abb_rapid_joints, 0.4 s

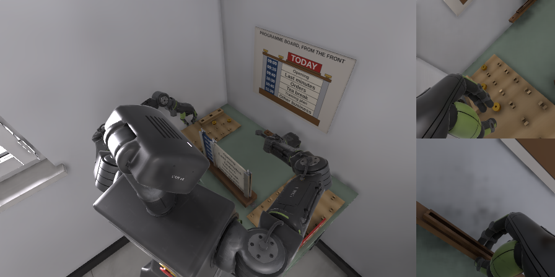R joints 78 10 -117 58 30 -58 107, 682 -117 55, 28 -11 -95, 89 -33 31, 18, tips 15 30 124, 24 63 125, 7 63 125, -10 42 57, -22 42 51. L joints 44 61 -42 84 81 -59 -20, 542 380 144, 0 0 -100, -86 50 0, 16, tips 15 -31 124, 23 -62 126, 6 -62 126, -10 -40 66, -21 -39 59. Torso joints 427. Base. Camera -80 -245 939, 52 44 -73, 53 -84 -12
T_ROB_R: MoveAbsJ [77.9,9.8,-117.0,58.2,29.6,-58.1,107.4], vmax, fine, tool0;
T_ROB_R: g_MoveTo 17.8;
T_ROB_R: Set_thumb [14.9,30.4,123.8];
T_ROB_R: Set_index [23.6,63.1,125.2];
T_ROB_R: Set_middle [6.6,63.3,125.3];
T_ROB_R: Set_ring [-10.2,41.6,56.6];
T_ROB_R: Set_little [-21.7,41.7,51.0];
T_ROB_L: MoveAbsJ [44.5,61.1,-41.6,83.6,81.2,-58.6,-20.4], vmax, fine, tool0;
T_ROB_L: g_MoveTo 16.2;
T_ROB_L: Set_thumb [14.8,-31.0,124.2];
T_ROB_L: Set_index [23.5,-62.3,125.6];
T_ROB_L: Set_middle [6.1,-62.3,125.6];
T_ROB_L: Set_ring [-9.6,-39.9,66.1];
T_ROB_L: Set_little [-21.5,-39.2,59.5];
Set_torso [426.7];
Set_base [0.0,0.0,0.0];

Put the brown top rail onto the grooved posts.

T_ROB_R: MoveAbsJ [87.7,19.2,-115.0,86.6,30.7,-72.7,110.1], vmax, fine, tool0;
T_ROB_R: g_MoveTo 3.3;
T_ROB_R: Set_thumb [16.8,49.4,117.5];
T_ROB_R: Set_index [22.3,54.2,122.5];
T_ROB_R: Set_middle [6.0,53.5,121.5];
T_ROB_R: Set_ring [-10.2,43.6,55.6];
T_ROB_R: Set_little [-21.4,41.8,50.5];
T_ROB_L: MoveAbsJ [44.0,60.9,-41.8,83.2,81.1,-57.9,-20.8], vmax, fine, tool0;
T_ROB_L: g_MoveTo 16.9;
T_ROB_L: Set_thumb [14.7,-30.9,124.2];
T_ROB_L: Set_index [23.5,-62.2,125.7];
T_ROB_L: Set_middle [6.1,-62.9,125.7];
T_ROB_L: Set_ring [-9.7,-39.9,66.2];
T_ROB_L: Set_little [-21.0,-39.3,58.7];
Set_torso [432.6];
Set_base [0.1,0.0,0.0];
